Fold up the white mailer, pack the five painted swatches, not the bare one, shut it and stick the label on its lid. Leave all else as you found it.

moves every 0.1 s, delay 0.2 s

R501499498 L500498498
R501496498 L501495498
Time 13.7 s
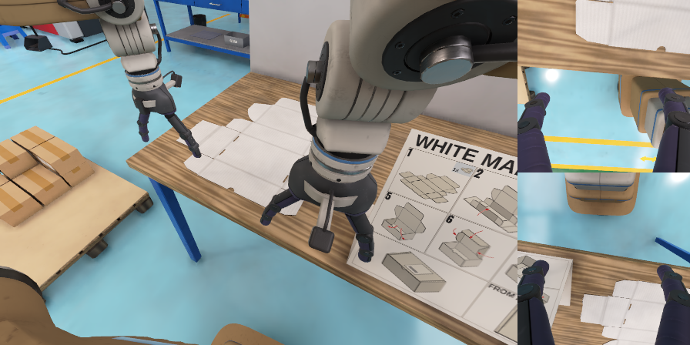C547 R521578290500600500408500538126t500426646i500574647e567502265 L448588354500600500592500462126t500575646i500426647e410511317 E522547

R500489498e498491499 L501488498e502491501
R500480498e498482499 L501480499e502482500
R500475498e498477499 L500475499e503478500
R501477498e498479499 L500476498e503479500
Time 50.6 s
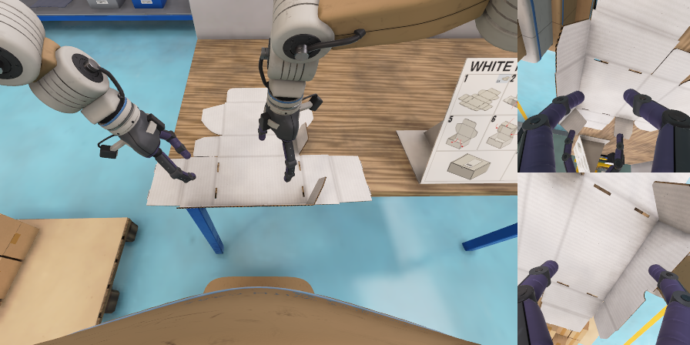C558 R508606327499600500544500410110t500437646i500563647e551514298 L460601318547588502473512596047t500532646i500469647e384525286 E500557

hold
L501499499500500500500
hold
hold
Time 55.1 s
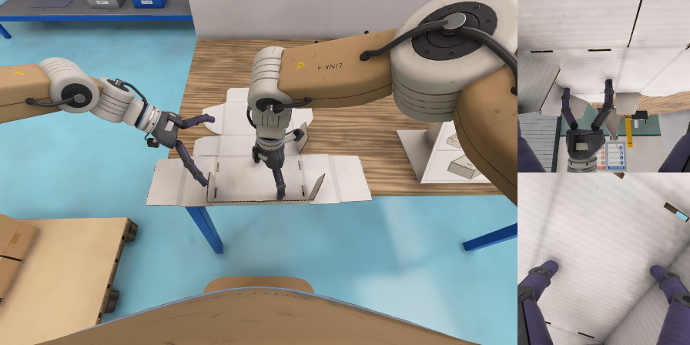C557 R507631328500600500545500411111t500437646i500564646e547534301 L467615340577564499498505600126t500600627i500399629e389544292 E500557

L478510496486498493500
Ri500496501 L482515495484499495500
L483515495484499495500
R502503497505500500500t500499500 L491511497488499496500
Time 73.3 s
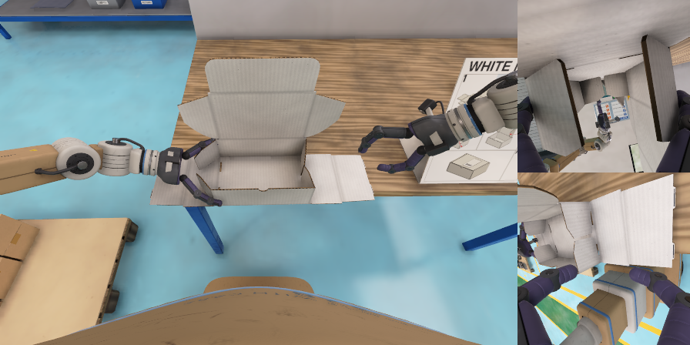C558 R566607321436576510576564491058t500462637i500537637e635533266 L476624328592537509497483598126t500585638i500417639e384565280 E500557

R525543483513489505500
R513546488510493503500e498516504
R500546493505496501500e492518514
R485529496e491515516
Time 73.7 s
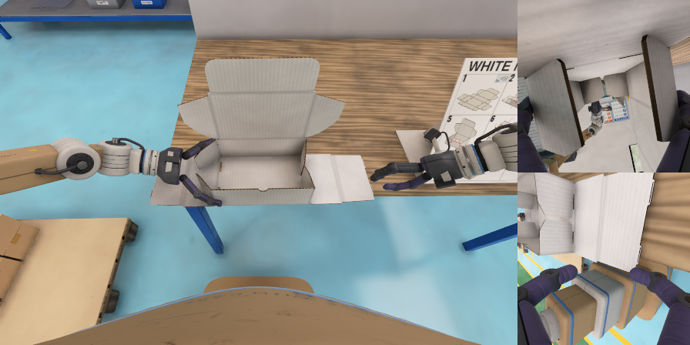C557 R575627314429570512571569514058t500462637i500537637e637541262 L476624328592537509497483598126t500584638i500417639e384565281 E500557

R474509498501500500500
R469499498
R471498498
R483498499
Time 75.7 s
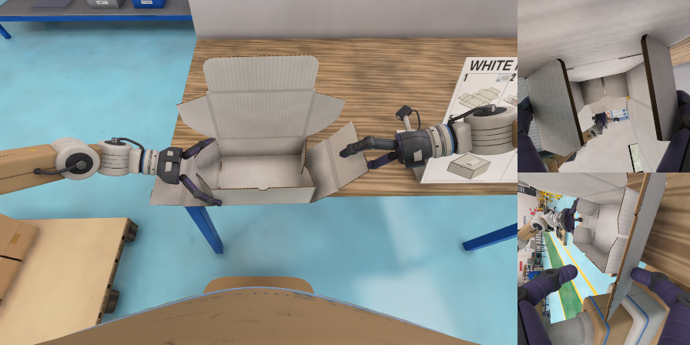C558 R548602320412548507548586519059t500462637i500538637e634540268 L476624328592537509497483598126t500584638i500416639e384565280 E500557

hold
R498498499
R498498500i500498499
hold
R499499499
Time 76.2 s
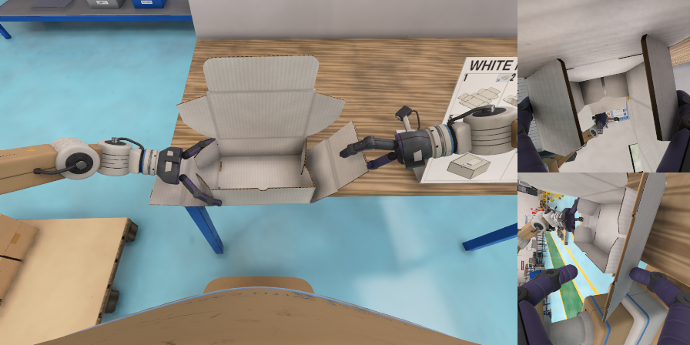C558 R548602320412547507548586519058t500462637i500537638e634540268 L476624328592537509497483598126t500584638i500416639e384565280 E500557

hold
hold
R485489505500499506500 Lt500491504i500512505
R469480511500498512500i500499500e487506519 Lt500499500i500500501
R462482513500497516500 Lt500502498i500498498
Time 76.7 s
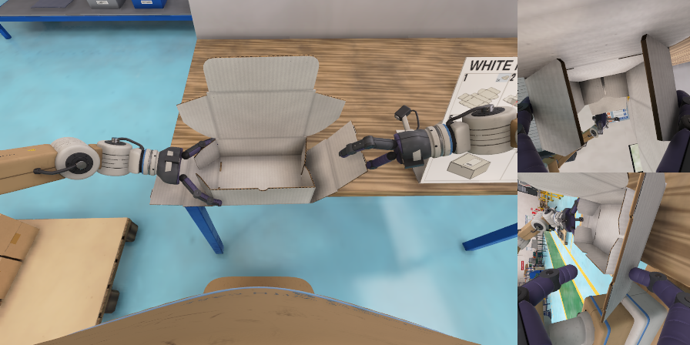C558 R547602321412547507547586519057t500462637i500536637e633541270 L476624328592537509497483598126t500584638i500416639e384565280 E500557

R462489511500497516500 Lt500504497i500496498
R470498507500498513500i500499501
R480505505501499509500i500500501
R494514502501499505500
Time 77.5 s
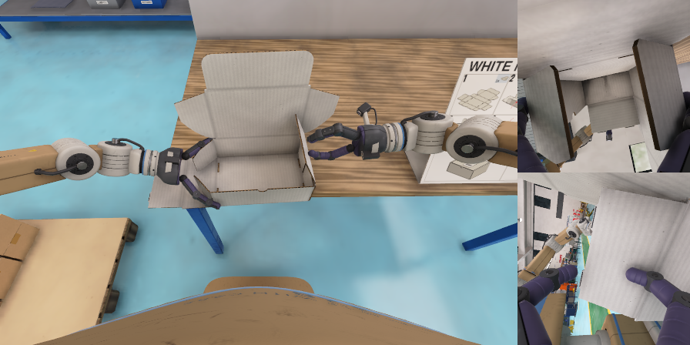C558 R530602328402521502520596521053t500462637i500532636e622554280 L476624328592537509497483598126t500590634i500410636e384565280 E500557

R499516499500501497500i500505501
R496509499500502491500i500501500 Li500503501
R495503499500503485500t500501500
R494500499501504482500 Lt500498502
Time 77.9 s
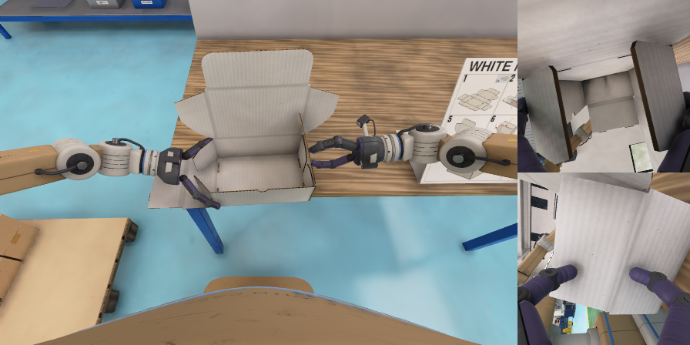C558 R532610327403525503525595520060t500462637i500538638e621555281 L476624328592537509497483598126t500590634i500410636e384565280 E500557

R494500499501504481500 Li500503502
R494501499501504481500
R494501499500504481500 Li500504502
R494501499500504482500i500499500 Lt500497501
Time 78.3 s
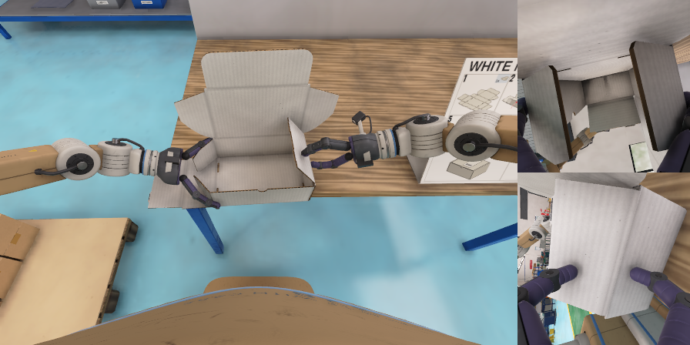C558 R529612328414551509552583519058t500463636i500538638e622546283 L476624328593537509497483598126t500590634i500410636e384565280 E500557

R494501499501504481500e485477515
R494501499501504481500t500500501e480477518 Lt500496501i500504502
R495502500500504481500 Li500504503
R495503500500503481500 Lt500497502
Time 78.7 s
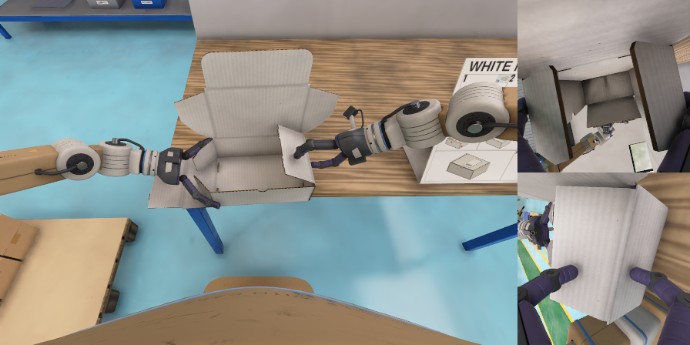C558 R528613328429569513570569516057t500463636i500537638e616537288 L476624328593537509497483598126t500589634i500411636e384565280 E500557

R495503500500503481500 Lt500498502
R495503499501504481500 Li500505503
R496504500501504481500 Lt500498501
R497507500501504481500t500499500 Lt500498501
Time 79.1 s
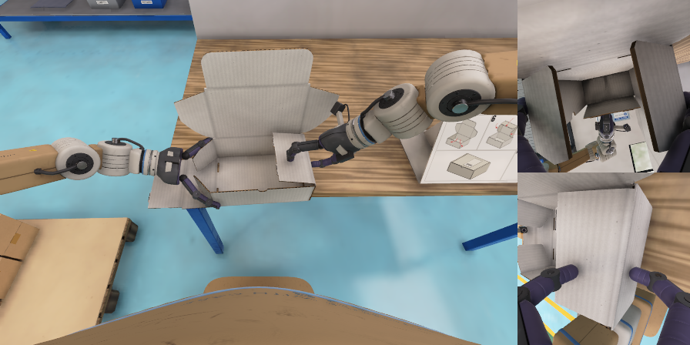C558 R526615328450585516587548513057t500463637i500537638e604529296 L476624328593537509497483598126t500589634i500411636e384565280 E500557

R497510500500504483500 Li500505503
R498514499500503489500 Lt500499501
R500516499 Li500506503
R501511499 Lt500499500
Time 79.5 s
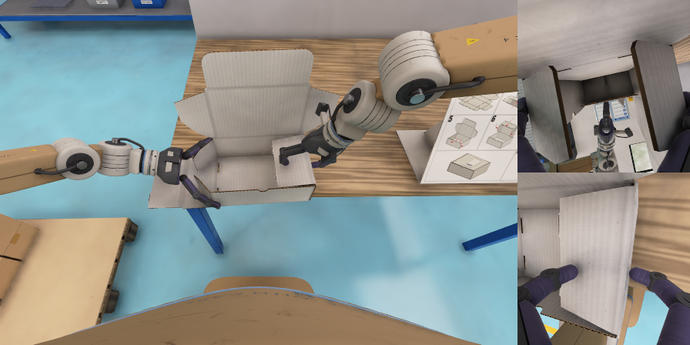C558 R526619329473595519596526508058t500462637i500537638e589526302 L476624328593537509497483598126t500589634i500411636e384565280 E500557

R501503499
hold
Lt500499501
Rt500501500
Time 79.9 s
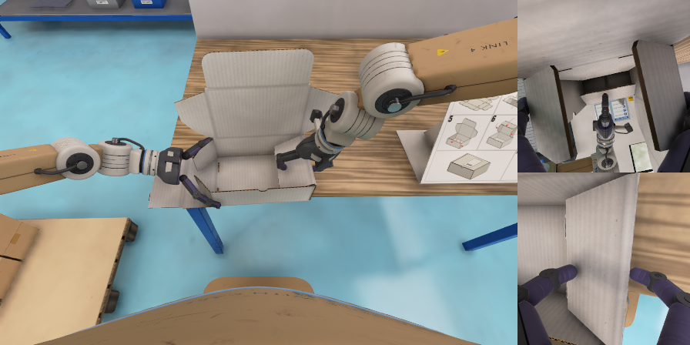C558 R526623329475595519597524507058t500462637i500537638e588528302 L476624328593537509498483598126t500590634i500412637e384565280 E500557

hold
hold
L500498499
Lt500499500i500504502
Rt500501500
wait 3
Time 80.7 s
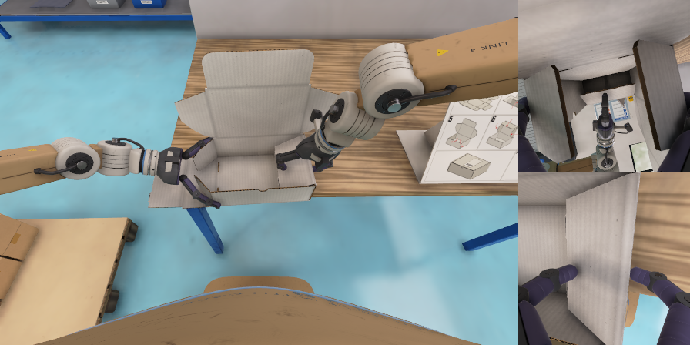C558 R526623329475595519597524507058t500462637i500537638e588528302 L476624328593537509498483598126t500590633i500412637e384565280 E500557

R502502499i500495493 Lt500503499i500507504
R503504499 Lt500496503i500518508
R503506500500500499500i500496494 Lt500488507i500528510
R502508500501500498500t500506499i500496502 Li500524509
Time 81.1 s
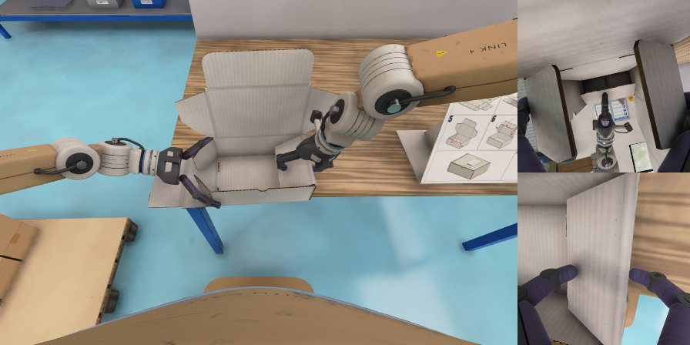C558 R526624329475595519597524507054t500462637i500533632e588528302 L476624328593537509498483598126t500591633i500415638e384565280 E500557

R502509500501500496500i500498504 Li500520508
R503508499500501495500t500506496i500496501 Lt500493505i500514506
R504508499500502495500 Lt500495503i500509504
R504508499500501494500t500502498 Lt500498502i500506503
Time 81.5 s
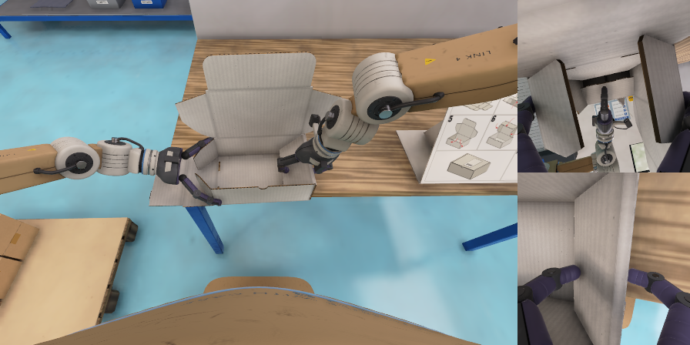C558 R527628329480596519598519507048t500467635i500531634e585530303 L476624328593537509498483598126t500589635i500418640e384565280 E500557

R504507500501501494500i500498499 Lt500500501i500501501
R504506500501501495500t500501500i500498498 Lt500501500i500498500
R504505500500501495500t500505496i500495496 Lt500502499i500497499
R504504499500501495500 Lt500499501i500499500
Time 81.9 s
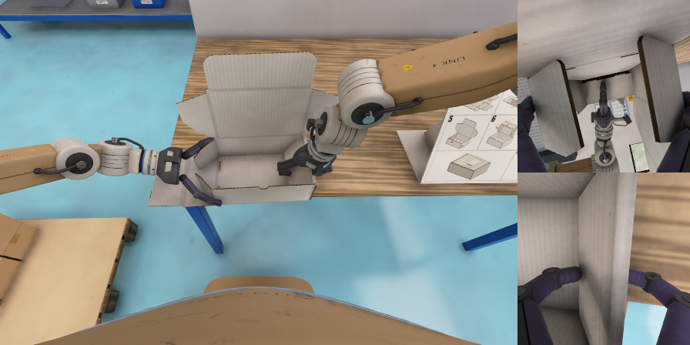C558 R529631329489597520599510505043t500468633i500528631e580531304 L476624328593537509497483598126t500591635i500415639e384565280 E500557

R504502499i500496498 Lt500501500i500502501
R504500499t500505499i500494499 Li500501501
R504500499t500505499i500494499
R504500499t500506499i500494499
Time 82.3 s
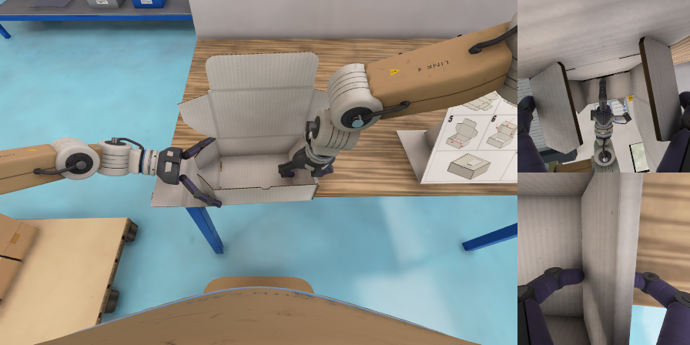C558 R530633329493598520600507504034t500472630i500523629e578532304 L476624328593537509498482598126t500592634i500415639e384565280 E500557

R504500499t500506498i500494498 Lt500499500
R503500499t500506498i500493498
Rt500506498i500493498
R502499499t500507498i500492498
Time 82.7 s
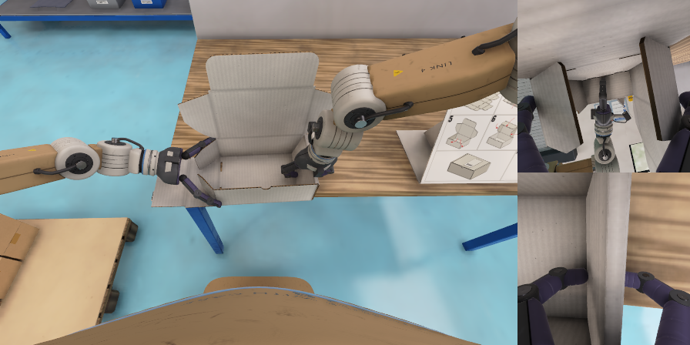C558 R531633330492598520600507504027t500476629i500520628e579532304 L476624328593537509498482598126t500592634i500415640e384565280 E500557

Rt500508498i500491498
Rt500509497i500490497
Rt500509497i500488496
Rt500510496i500487495
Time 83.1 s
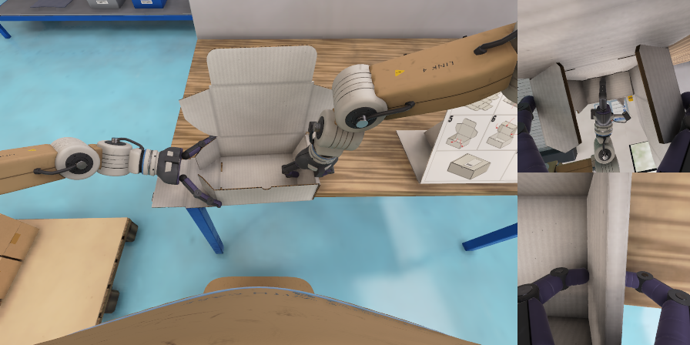C558 R531633330492598520600507504025t500477630i500519629e579532304 L476624328592537509497483598126t500592634i500414639e384565280 E500557

hold
Rt500511495i500486493
hold
Rt500512494i500484492
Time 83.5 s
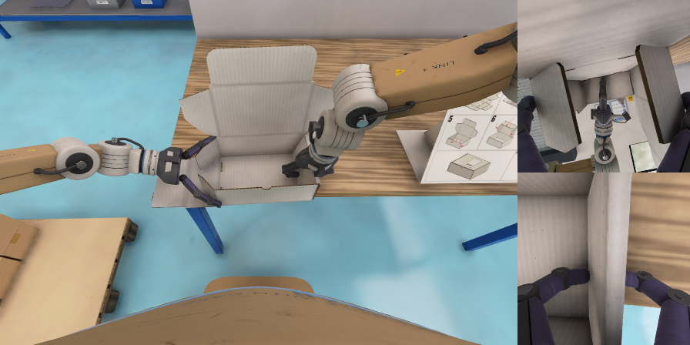C558 R531633330492598520600507504025t500478630i500519629e579532304 L476624328592537509497483598126t500592634i500414639e384565280 E500557

hold
Rt500512494i500483491
R501500499t500513494i500481491
hold
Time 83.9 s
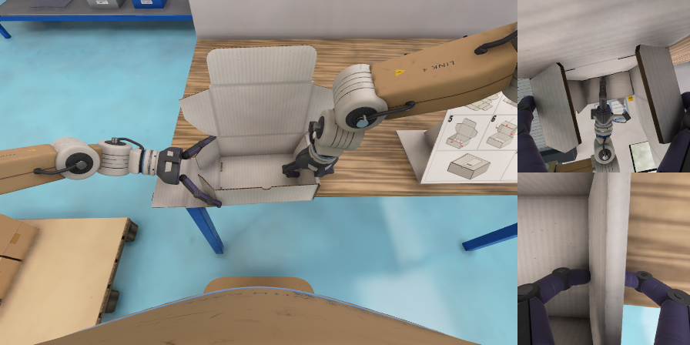C558 R532633330492598520600507504022t500479630i500518629e579532304 L476624328592537509497483598126t500592634i500414639e384565280 E500557

Rt500512494i500481490
hold
Rt500511495i500481490
hold
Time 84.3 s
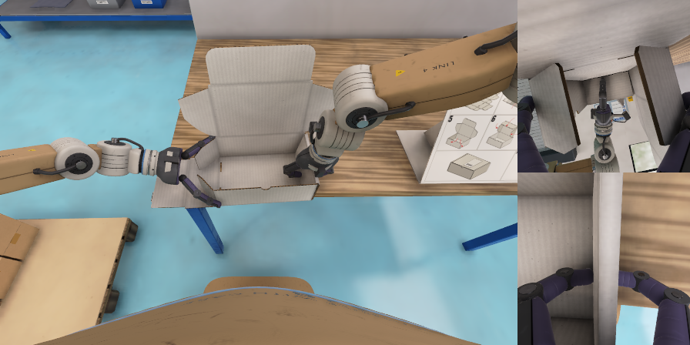C558 R532633330493598520600507504015t500483629i500515628e579532304 L476624328592537509497483598126t500593633i500413639e384565280 E500557

hold
hold
hold
hold
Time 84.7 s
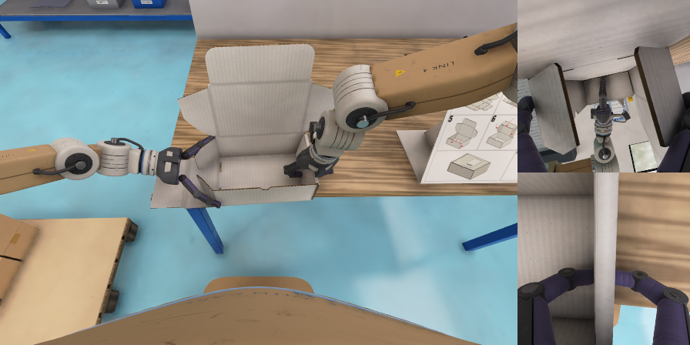C558 R532633330493598520600507504013t500485629i500514629e579532304 L476624328592537509497483598126t500593633i500413639e384565280 E500557

hold
hold
hold
hold
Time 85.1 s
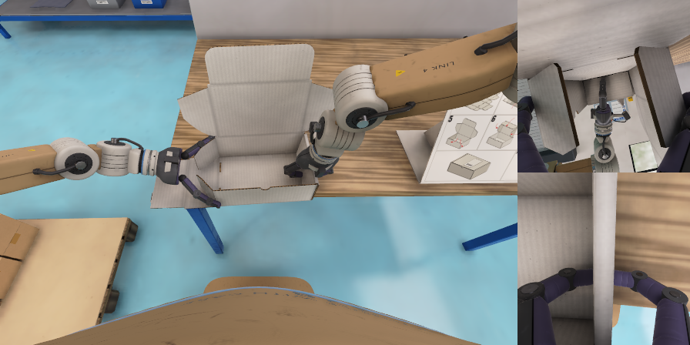C558 R532633330493598520600507504012t500485629i500514629e579532304 L476624328592537509497483598126t500593633i500413639e384565280 E500557

hold
hold
hold
Lt500497503i500506503
Rt500511496i500481489 Lt500493505i500512506
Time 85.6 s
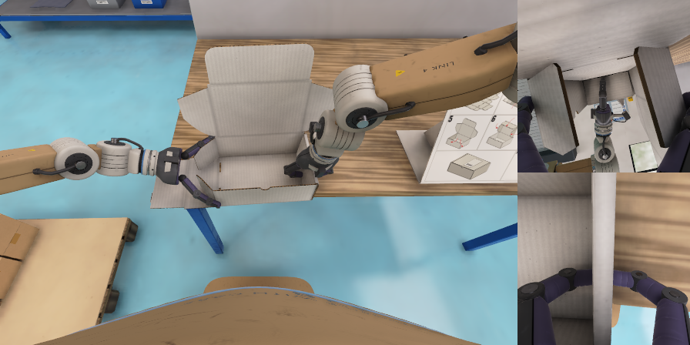C558 R532633330493598520600506504012t500485629i500513628e579532304 L476624328592537509497483598126t500593633i500413639e384565280 E500557

Lt500489507i500518508
hold
Rt500507496i500481488 Lt500494503i500512505
Lt500498501i500507503
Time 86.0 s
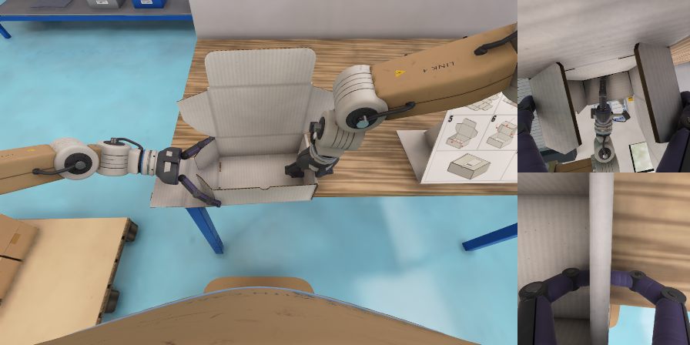C558 R532633330493598520600506504006t500489628i500512628e579532304 L475624328592537509498482598126t500589637i500417641e384564280 E500557

Lt500499500i500504502
Rt500508496i500481488 Lt500500501i500503501
Lt500499501i500502502
Lt500498502i500503502
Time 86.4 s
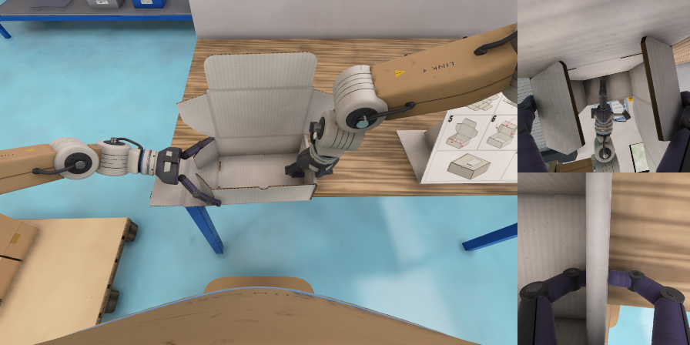C558 R532633330493598520600506504005t500489628i500511628e579532304 L475624328592537509498483598126t500591635i500417640e384564280 E500557

Lt500498501i500502501
Li500502501
Lt500499501i500501501
Lt500499500
R499501499 Li500501500
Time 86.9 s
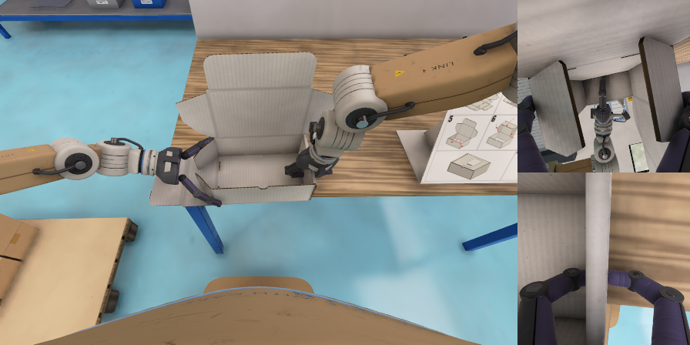C558 R532633330493598520600506504005t500489629i500510628e579532304 L476624328592537509497483598126t500592635i500415640e384565280 E500557

R500504499 Lt500499500i500501500
R501506499
R501507499 Lt500497503i500504502
R501508499i500483491 Lt500494504i500509504
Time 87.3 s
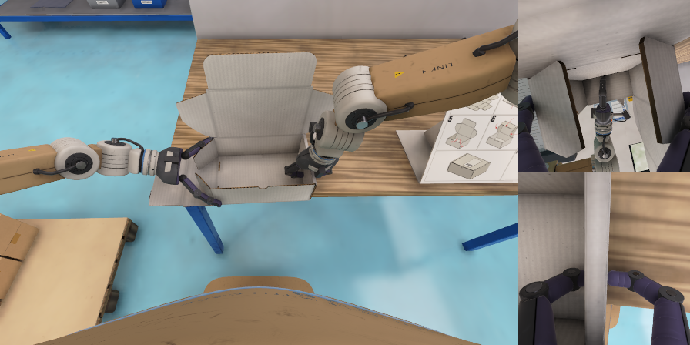C557 R532634330493598521600507504005t500489628i500510627e579532304 L476624328593537509497483598126t500592634i500415640e384565280 E500557

R501508499t500511494i500484493 Lt500492505i500512505
R500508499 Lt500494503i500507503
Lt500496502i500504502
Lt500497502i500503502
Lt500496503i500505503
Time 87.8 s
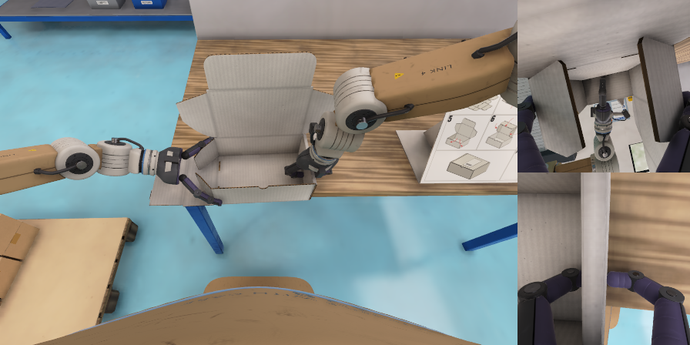C557 R532634330493598520600507504005t500489627i500510626e579533305 L476624328593537509497483598126t500591635i500417641e384565281 E500557

Rt500509496i500485494 Lt500495503i500507503
R501504498500501497500t500504498i500493498e489499501 Lt500496503i500505503
R500501498500502494500t500499500i500499500 Lt500497502i500503502
R500500498500502494500t500497500i500502500 Lt500498501i500501501
R500499499t500495501i500504500 Lt500499501
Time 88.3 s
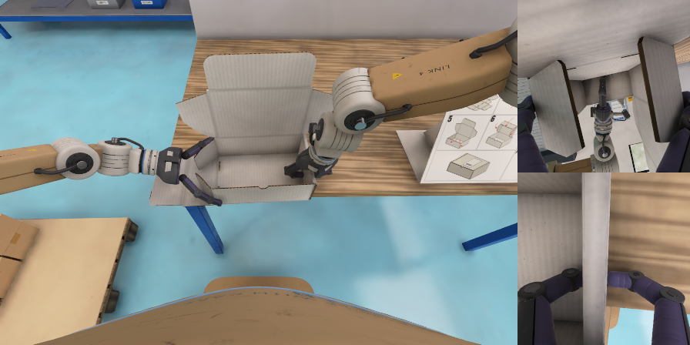C557 R532635330496598520600504504005t500488627i500510626e575532305 L476624328592537509497483598126t500591635i500416640e384565281 E500557

R498498502503501497500t500485502i500516502 Li500501500
R494498506506501496500t500480505i500525505 Lt500500501
R495500506505501496500t500485504i500520504
R498503502i500510503 Lt500499500
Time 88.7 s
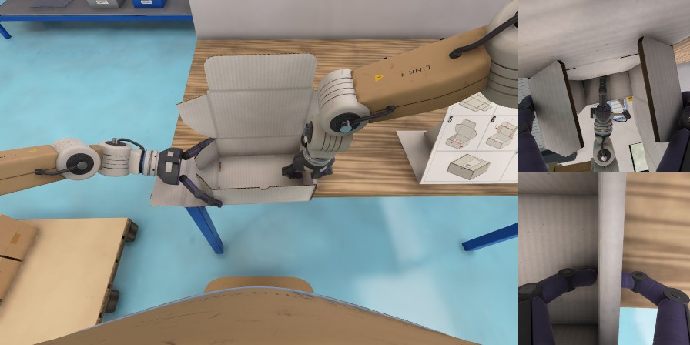C558 R531635331502597523600498502025t500478628i500519628e569532304 L476624328592537509497483598126t500591635i500415640e384565280 E500557

R501505500t500494503i500501501 Lt500499500i500501501
Rt500493504
R502503499t500493504
Rt500493504
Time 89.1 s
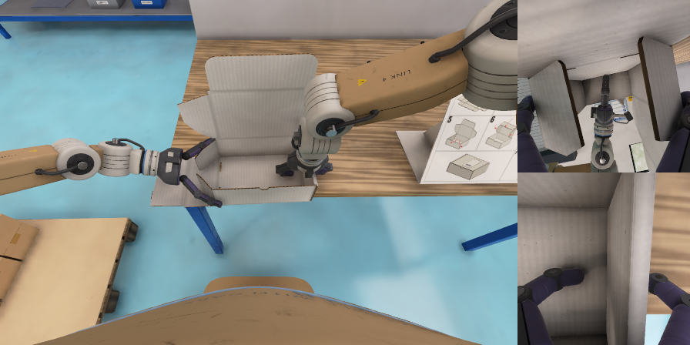C557 R530635333504596526600495501047t500470628i500534631e568533305 L476624328593537509497483598126t500591635i500415640e385565281 E500557

Rt500493504 Li500501500
Rt500492505 L503499500501500500500
L505499500503500500500t500501499i500499499
Rt500491505 L506499500503500500500t500503497i500497498
